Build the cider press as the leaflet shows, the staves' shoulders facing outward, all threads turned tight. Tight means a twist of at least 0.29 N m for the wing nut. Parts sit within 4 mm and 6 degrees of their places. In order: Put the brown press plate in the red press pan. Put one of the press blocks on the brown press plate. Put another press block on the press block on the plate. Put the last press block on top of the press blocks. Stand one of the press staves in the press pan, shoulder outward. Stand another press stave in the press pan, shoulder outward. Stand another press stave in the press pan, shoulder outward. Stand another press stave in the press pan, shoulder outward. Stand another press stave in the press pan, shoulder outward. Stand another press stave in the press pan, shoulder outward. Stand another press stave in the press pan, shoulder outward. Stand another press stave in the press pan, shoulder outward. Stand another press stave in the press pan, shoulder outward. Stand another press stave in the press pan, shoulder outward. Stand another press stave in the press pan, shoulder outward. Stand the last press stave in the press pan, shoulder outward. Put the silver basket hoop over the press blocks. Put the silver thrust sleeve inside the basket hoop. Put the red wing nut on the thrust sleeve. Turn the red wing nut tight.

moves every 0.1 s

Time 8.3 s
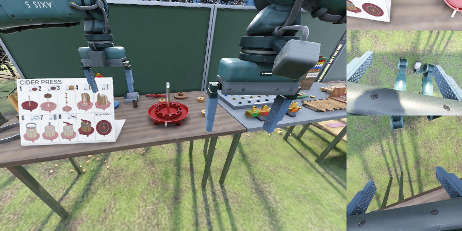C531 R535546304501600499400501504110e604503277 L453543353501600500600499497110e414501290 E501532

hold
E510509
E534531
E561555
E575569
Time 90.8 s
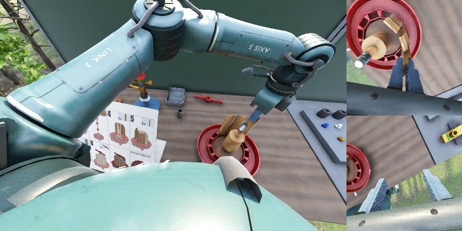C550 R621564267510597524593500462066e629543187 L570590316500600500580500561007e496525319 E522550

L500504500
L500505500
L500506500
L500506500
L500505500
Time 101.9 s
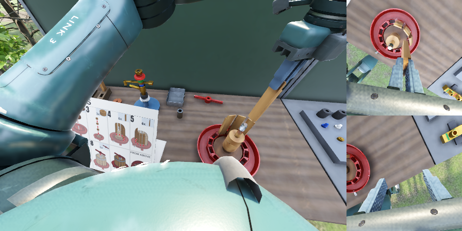C550 R621565267510597524593500462066e629543187 L566554313500600500596501527007e491510316 E522550

L530525483500514499500
L516542490501508500500
L506553497501504500500
L500557499500501499500
L497550500
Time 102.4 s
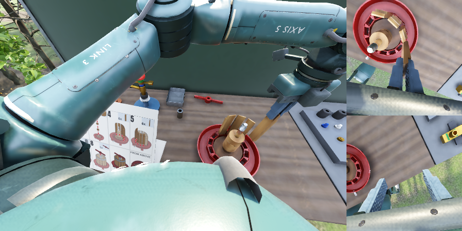C550 R621565267510597524593500462066e629543187 L574579308500600500599500513007e499522315 E522550

L497540500
L499525500
L499513500
L499505500
hold
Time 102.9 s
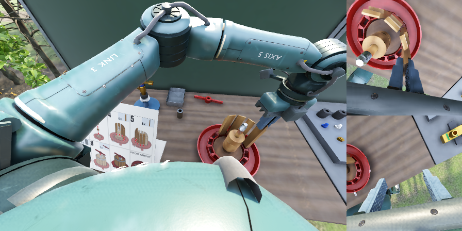C550 R621565267510597524593500462066e629543187 L574589308500600500599499513007e499528317 E522550

L500500500
hold
L500500500
L500501501
L500502501
L500503500
L500504500
L500505500
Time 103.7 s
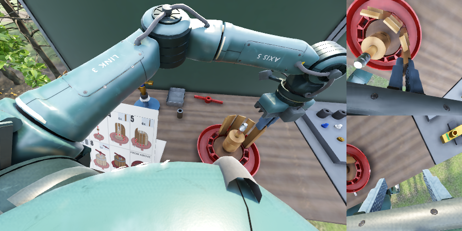C550 R621565267510597524593500462066e629543187 L574591308500600500599499513007e499528317 E522550

L500506500
L500506500
L500505500
L500505500
L500506500
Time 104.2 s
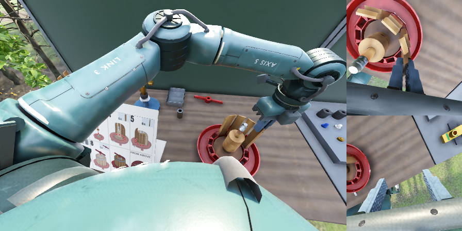C550 R621565267510597524593500462066e629543187 L574594308500600500599500513007e499530317 E522550

L500506500
L500506500
L500505500
L500505500
L500504500500500500515
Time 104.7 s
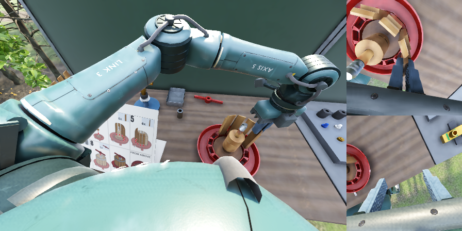C550 R621565267510597524593500462066e629543187 L574597308500600500599499513007e499532317 E522550

hold
hold
hold
hold
hold
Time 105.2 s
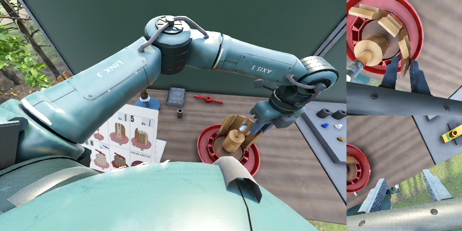C550 R621565267510597524593500462066e629543187 L574597308500600500599499513022e499532317 E522550

hold
hold
hold
hold
hold
